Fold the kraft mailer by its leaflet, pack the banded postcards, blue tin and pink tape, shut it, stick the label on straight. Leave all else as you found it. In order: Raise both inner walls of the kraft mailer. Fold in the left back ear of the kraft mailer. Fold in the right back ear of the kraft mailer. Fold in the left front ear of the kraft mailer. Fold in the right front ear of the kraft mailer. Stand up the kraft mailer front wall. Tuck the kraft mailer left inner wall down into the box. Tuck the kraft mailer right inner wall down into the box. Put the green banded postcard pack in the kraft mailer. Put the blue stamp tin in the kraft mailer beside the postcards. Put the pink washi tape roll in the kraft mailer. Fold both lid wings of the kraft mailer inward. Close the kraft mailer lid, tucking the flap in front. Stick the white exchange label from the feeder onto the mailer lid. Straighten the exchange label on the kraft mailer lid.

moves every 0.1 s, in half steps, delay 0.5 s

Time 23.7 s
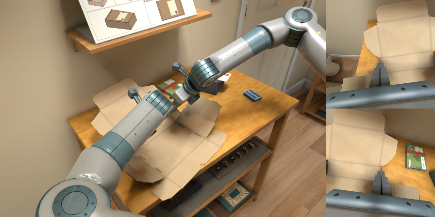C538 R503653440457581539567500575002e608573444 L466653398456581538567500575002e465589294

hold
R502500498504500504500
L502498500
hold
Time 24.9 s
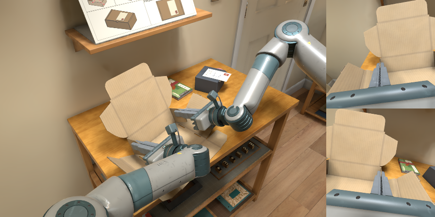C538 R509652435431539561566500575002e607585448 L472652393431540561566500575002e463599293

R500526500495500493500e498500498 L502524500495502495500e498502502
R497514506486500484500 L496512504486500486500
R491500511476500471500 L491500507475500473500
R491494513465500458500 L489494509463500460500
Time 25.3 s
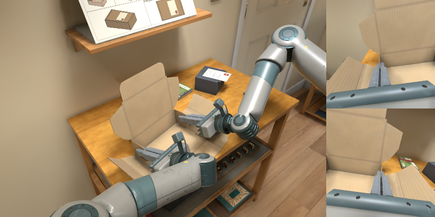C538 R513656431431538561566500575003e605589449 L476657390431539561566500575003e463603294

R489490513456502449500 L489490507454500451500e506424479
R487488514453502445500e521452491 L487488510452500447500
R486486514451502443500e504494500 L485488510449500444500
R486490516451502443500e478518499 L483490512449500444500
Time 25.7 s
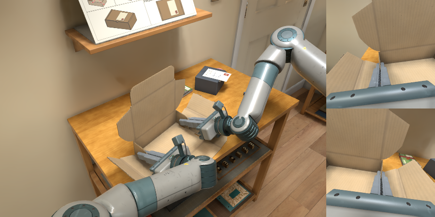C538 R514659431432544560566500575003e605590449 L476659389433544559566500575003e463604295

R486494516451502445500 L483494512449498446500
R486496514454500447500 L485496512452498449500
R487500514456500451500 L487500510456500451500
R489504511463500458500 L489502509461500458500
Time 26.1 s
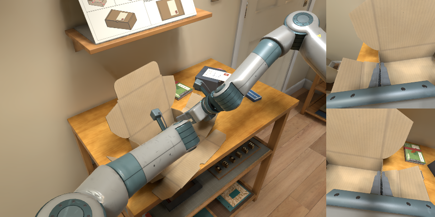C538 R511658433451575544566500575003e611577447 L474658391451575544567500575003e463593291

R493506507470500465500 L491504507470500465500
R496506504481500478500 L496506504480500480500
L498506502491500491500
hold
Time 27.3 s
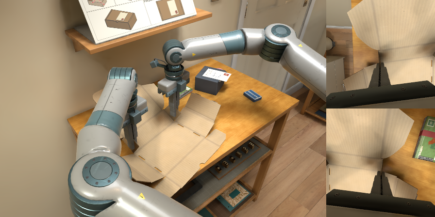C538 R507656437500600500566500575003e592584441 L469656395500600500567500575003e471591310

hold
hold
R509482491 L509480491
R524454479 L527448475
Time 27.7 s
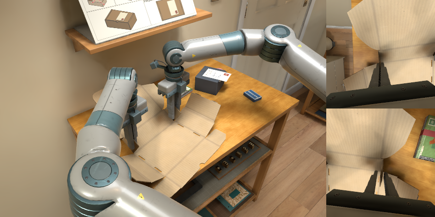C538 R507657437500600500566500575024e592585441 L469657395500600500567500575013e471591310

R540430463 L547424456
R555426453502500502500 L563424440502500502500e492450451
R566444444504500502500e551454508 L572448429504500504500
R573474437504500504500 L577480417505500505500
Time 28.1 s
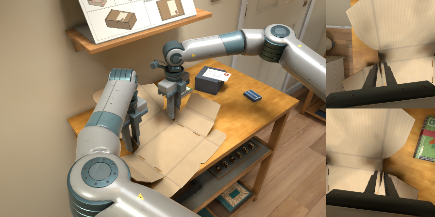C538 R507657437500600500566500575024e592585441 L470657395500600500567500575024e471591310

R574498429504500504500 L577506404504500504500
R572520423504500504500 L572524393
R565532418 L559534388500500500476
R556542415e513500505 L541540386
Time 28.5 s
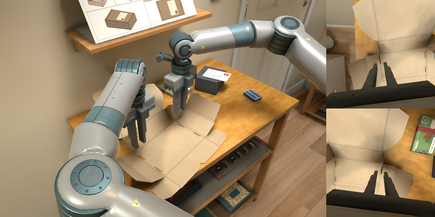C538 R514647431499600501566500575024e598579442 L477646388499600501567500575024e470585304

R547548420498500500476 L516546393
R532554430 L485550405
R518558444 L465556426e481538424
R505562455 L462562452e486538447
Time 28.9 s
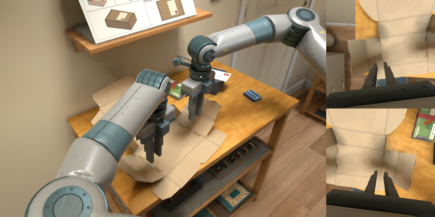C538 R526647419496600505566499575024e608573444 L490647372496600504567500575024e466581290

R496558468 L473562475
R498548482 L487550491
R501532494500500500500 L498534496
hold
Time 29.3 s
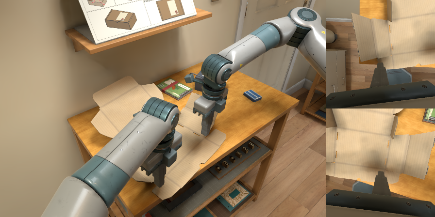C538 R534655406495600505567500575000e610574445 L492655354496600504567500575000e462586275

hold
L502504500
hold
hold
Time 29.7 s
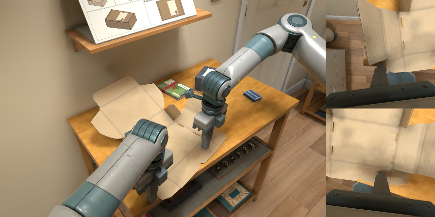C538 R533665401496600504567500575000e604578445 L487665349496600503567500575000e460592268

L514504513
L523504524
L525504525
L516502518
L511498511504500498500
R502510498 L509492511505500495500
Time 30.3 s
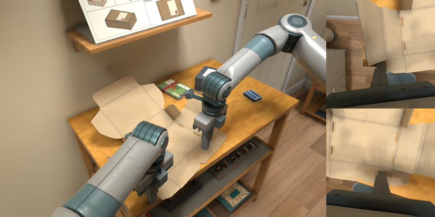C538 R533665401496600504567500575000e604578445 L487666349496600503567500575000e460593268

L511484511507500493500
L511474511507500493500
L514466513509500493500
L516460516511500493500
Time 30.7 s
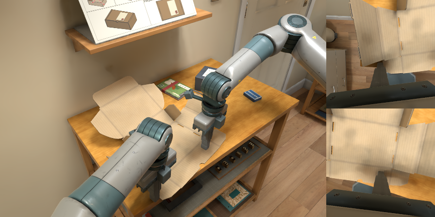C538 R533665401496600505567499575000e604578445 L489666351495600502567502575000e460592272

L523454525513500490500
L532450534515500488500
L544456549513500488500e505484522
L553470560511500491500
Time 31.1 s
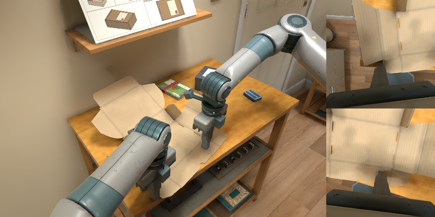C538 R533665401497600505567499575000e604578445 L489664352497600504566499575000e460592271

L560496567
L558512564
L555536556
R502508500 L548552551
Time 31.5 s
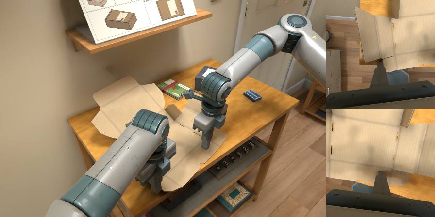C538 R533665401497600505567498575000e604578445 L491657354501600509566492575000e460590269

R502498502 L537556538
R507486509 L525548525
R532478536 L514530513
R560476567e586496530
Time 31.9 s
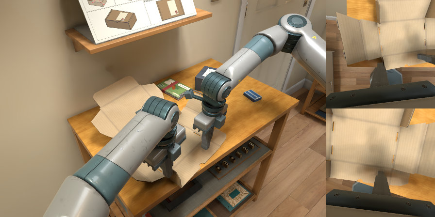C538 R533665401496600504567499575000e604578445 L501654365505599513566487574000e462588279

R583482591e613504539 Le502500504
R590492598e623512538
R585502593e615522533
R574510578e596526525
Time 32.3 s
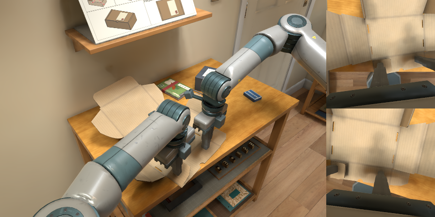C538 R533665401496600504567499575000e604578445 L507663372505599513566486574000e463592289

R548518553e558524515
R525526527
R507524505
R495518495
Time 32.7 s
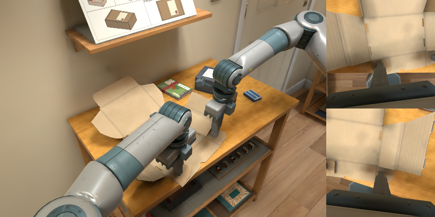C538 R545662415496600504566500575000e622578451 L508664373505599514566486574000e463592290

R486508482
R476508471
R476508471
R481506476
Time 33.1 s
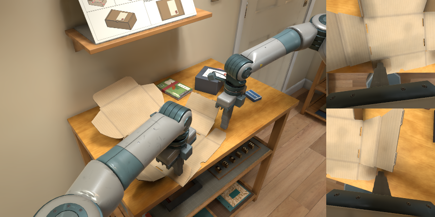C538 R555665426496600504567500575000e636582454 L508664373505599514566486574000e463592290

R486502480496500502500
R486496482495500505500
R486488482493500507500
R488478485491500509500
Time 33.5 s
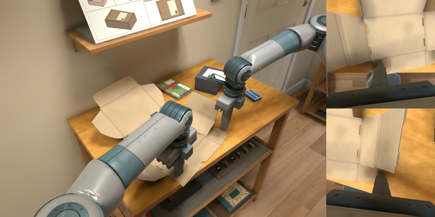C538 R555666425496600505567499575000e633583454 L508664373505599514566486574000e463592290

R488466485491500509500
R486460482489500511500
R479454474487500512500e512488499
R470452463486500514500
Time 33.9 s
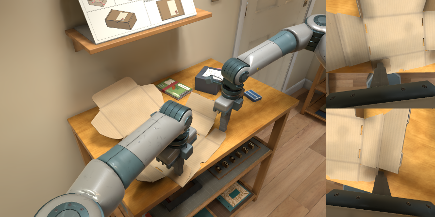C538 R553666423498600505567498575000e631582454 L508664373505599513566487574000e463592290

R458456451487498512500
R447470440491498509500
R440498431
R440516433e424498485
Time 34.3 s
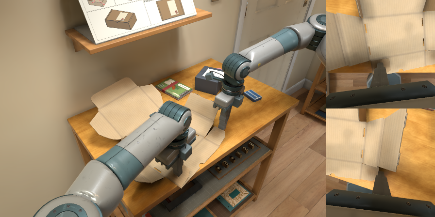C538 R552661422494600501567503575000e633582454 L508664372505599513566487574000e463592289

R449536440e424506485
R456552447498502502500e432516488
R467556462e445524492
R479548472
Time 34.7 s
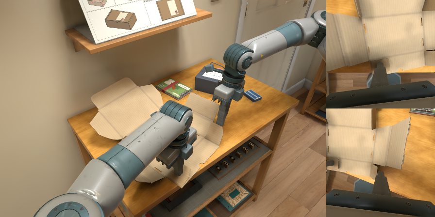C538 R547653416489599495566511575000e631579453 L508664373505599513566487574000e463592290

R488530485
hold
hold
hold
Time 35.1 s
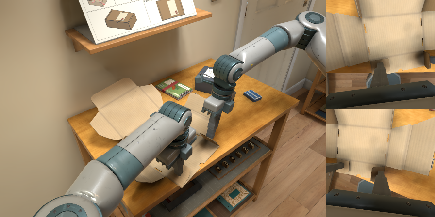C538 R537659405488599494566512574000e618579450 L508664373506599514566486574000e463592290

R498478496509500507500 L502474500505498511500
R498446498521500512540 L500442498509496523540
R508410501536500514540 L499408488510496537540
R527398503544500513540e507400459 L500398470507496545540
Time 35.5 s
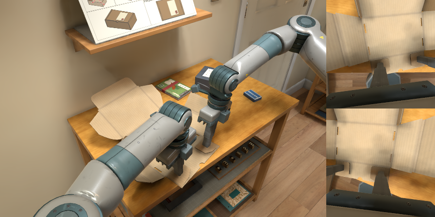C538 R534664402487599494566513574000e614581450 L508664373505599514566486574000e463592290

R550422500540500515524 L508424449509498543524
R564456495530504519500 L511462436514498535500
R545476485512522519500 L498514452515500524500
R512478479496540517470 L483548476514500516496e488522487
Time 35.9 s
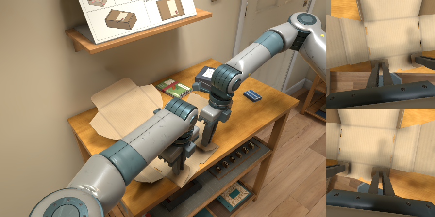C538 R534659402483599501566510575027e614578449 L508659373497599516566490575027e464589290

R485476476486554514500 L479560494
R477478475481558512500e471480479 L488552499504500504469
R477482473479560512500e469482479 L498530500
R479486472480560514500 L502512498500500500469
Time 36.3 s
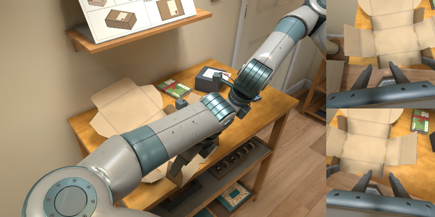C538 R542647402474594523566500575064e618564443 L509647364473593523566500575064e468574289

R477490473482560514500
R477492475483556512500 L502500498
R484494482489540507500
hold
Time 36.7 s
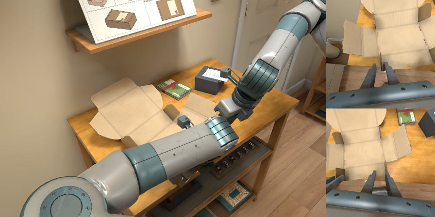C538 R540643398473593524586512550034e616560440 L506657363468591528566500575030e467578288

R500498498498506502500
hold
hold
R491504491497514508500 L496494502486500486500
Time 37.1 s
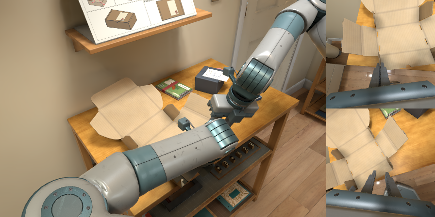C538 R536642393474594523596522515034e611557437 L506657363468591528566500575002e466579288

R482508482494530517500e480496488 L491486507475500473500
R475512475491542523500 L487482512465500460500
R471512475491546525500 L486482514465498458500
R471512475491546525500 L486482514465498458500
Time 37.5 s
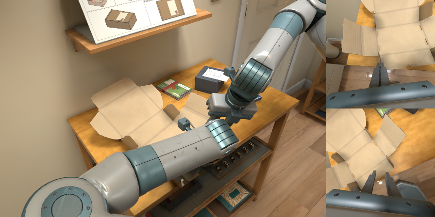C538 R535641393475594523597524510034e609557436 L506657363468591528566500575002e466579288

R473512477491546525500 L486484516465498458500
R475510475491546525500 L484486516463500458500
R475510477491546527500 L484488516463500456500
R475510475491546527500e450502470 L484492516463500458500
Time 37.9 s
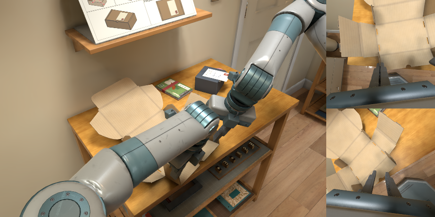C538 R532643390470592525594533492034e607556434 L504655364483598514566501575002e466579287

R475514479491544525500e450504472 L482494516463500458500
R477522491494530517500e460514483 L482496516463500458500
R478534505497516508496e470528500 L482498516465500460500
R478546517e477540511 L489500511475500473500
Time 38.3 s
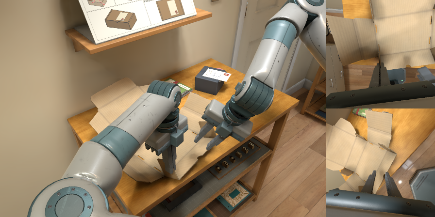C538 R527645386464588529582545464034e600556431 L501652367508599492566500575002e466583292

R476550521500500500491e478544515 L497500506
R482544518500500500500e484538514
R487530512
hold
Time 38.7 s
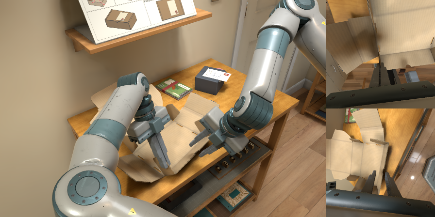C538 R522648383460585535565553445034e591556425 L498651370533590471566500575002e468590303

R498504502500500500478
hold
hold
hold
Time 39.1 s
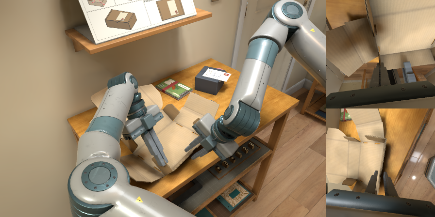C538 R518657387460585535564553444022e587563427 L496651371541584464566500575002e470594310

hold
hold
L502500500500500500524
hold
hold
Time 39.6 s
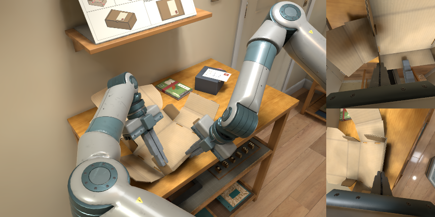C538 R518658387460584535564554444003e587564427 L496651371541584464566500575002e470594310

hold
L498480500507496507534
L488446503523490522500
L472424503534474528500
L458424499539456524500e473438390
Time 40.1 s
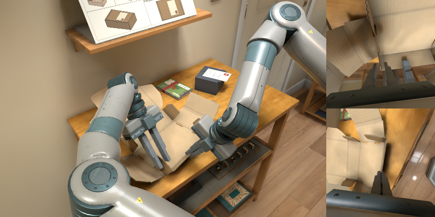C538 R518658387460584535564554444003e587564427 L496651371541584464566500575026e470595310

L447440494538438512500
L439452493536428502500
L433460492536422496500
L431464492533422488500
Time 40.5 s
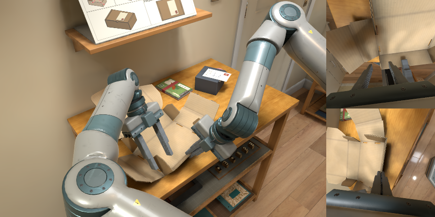C538 R518658387460584535564554444003e587564427 L495647372536589472563499578060e470592308

L427472494526426479535
L426482501518432462500
L422494505510438448500e486550453
L419502510507442437500e488558469
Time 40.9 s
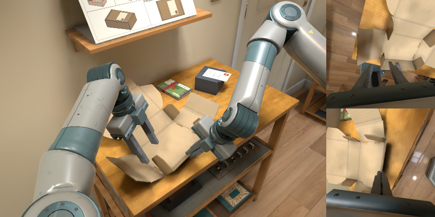C538 R518658387460584535564554444003e587564427 L486636371533594505531484594060e465583286

L417504512506446433500
L415504512506446431500
L415504512506448433500
L415508514504448435500e492582501
